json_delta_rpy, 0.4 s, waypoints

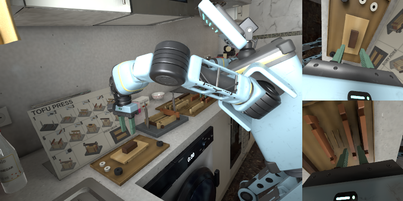R 408 -418 50, 0 0 -100, -98 21 1, 28. L 542 346 119, -1 1 -100, 99 -15 -1, 46. Base. Camera 70 908 459, 49 -82 -29, -87 -48 -11

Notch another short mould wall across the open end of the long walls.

{"right": {"position": {"x": -1.0, "y": 0.3, "z": -13.0}, "rotation": {"roll": 0.1, "pitch": -0.1, "yaw": 0.0}, "grip": 0.00}, "left": {"position": {"x": -0.5, "y": 0.0, "z": -0.9}, "rotation": {"roll": 0.0, "pitch": 0.1, "yaw": 0.0}}, "base": {"forward": -0.4, "left": -0.1, "turn_left": 0.0}}
